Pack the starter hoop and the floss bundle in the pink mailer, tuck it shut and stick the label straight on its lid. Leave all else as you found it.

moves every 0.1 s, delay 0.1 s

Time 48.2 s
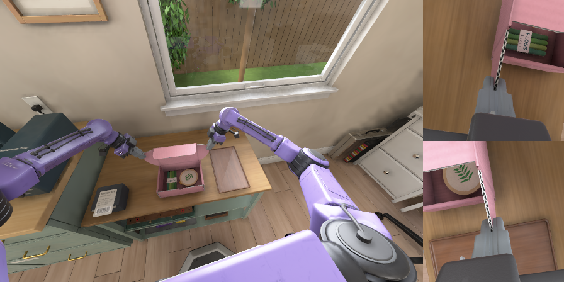C548 R493645369457590493483500598002e579602317 L413644355543590509519500402002e384570270

R500500494500515500500 L502500493500485500500
R500500490500521500500 L503500490500479500500
R499500489500523501500 L504500488500477500500
R499500489500524501500e515501492 L505500488500476500500
R498500489500524501500e512502493 L506500489500476500500
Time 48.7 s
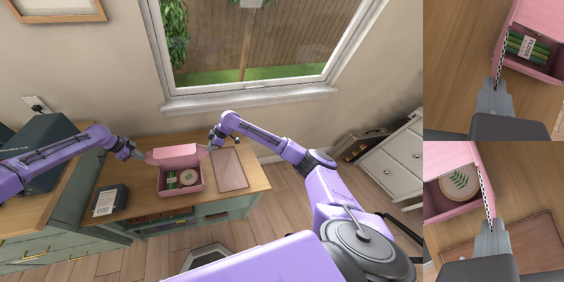C548 R493645366457590504508499600002e585601314 L414644351539590520544501410002e379565263

R497500489500524501500e510502494 L507501489500476499500
R496500489500524501500e507501496 L508501489500476499500
R496500489500523501500e506500497 L508501490500476500500
R495500490500523501500e503500498 L509501490500476500500
R494500490501523501500e500501499 L509501491501476500500
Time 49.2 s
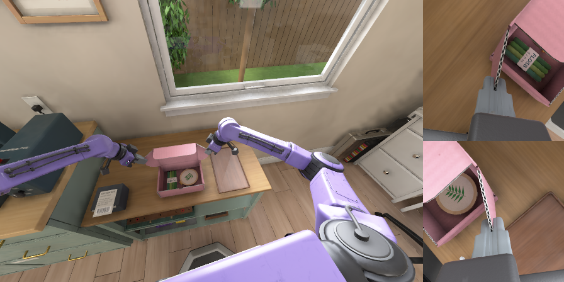C548 R492645362459590518537499593002e588602313 L417645348532589532569501427002e377559259

R493500490501524501500e497502501 L510501491501476500500e510472501
R493500490501524501500e495503502 L511501492501476500500e517468506
R492501490501524501500 L511501492501476500500e526463512
R492501490501523501500 L512502493501477499500e539456518
R491501490502523502500 L512502493502477500500e555450524
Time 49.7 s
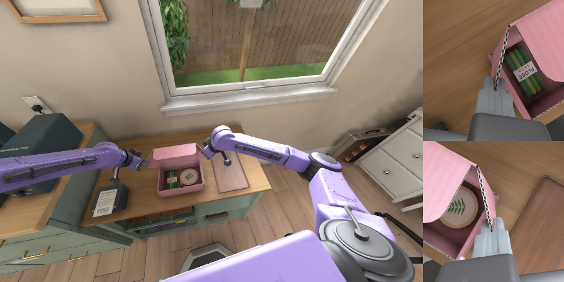C548 R489645357468589533568498573002e587603313 L421645344518588543591502458002e385544261

R491502490502522502500 L511502494502478500500e563454525
R491502491502521502500 L511502493501479500500e547470518
R491502491503521502500 L511503493502479499500e517492509
R490502491504522503500 L512504493503478499500e493510503
R489503490505523503500 L512505493505477498500
